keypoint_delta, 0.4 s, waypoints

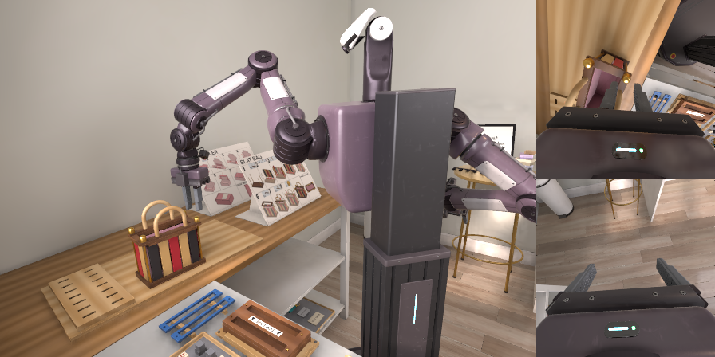R 710 547 1198, 48 73 49, 71 0 -70, 110. L -248 334 909, 0 100 0, 89 0 -46, 29. Base. Camera 542, -2 27 96, 100 6 0

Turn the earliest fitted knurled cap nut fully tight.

R500500500501500500501501500 L503537502501499501499499497
